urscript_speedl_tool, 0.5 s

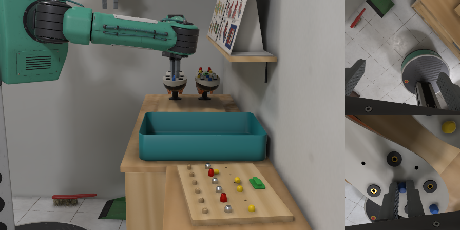R 10 272 1769, 0 100 0, 69 0 -73, 13. L -298 -5 2099, 0 100 0, 55 0 -84, 110. Base. Camera 431, 0 24 97, 100 0 0

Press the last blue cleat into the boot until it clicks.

speedl(in_tool([-0.002, -0.001, -0.001, 0.00, 0.00, 0.00]), a=5) # right
rq_move(191) # right
speedl(in_tool([-0.002, 0.000, -0.001, 0.00, 0.00, 0.00]), a=5) # left
rq_move(0) # left
set_base([0.000, 0.000, 0.000])
